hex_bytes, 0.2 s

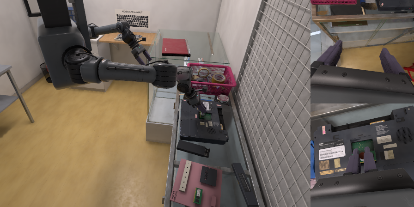R 303 726 904, 64 77 -9, -14 0 -99, 14. L -50 605 1289, 61 74 -28, -41 0 -91, 94. Base. Camera 1758, 1 60 80, 100 -2 0

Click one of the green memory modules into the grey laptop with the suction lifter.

7B67FF845800800800FED800800800800800800000800800800
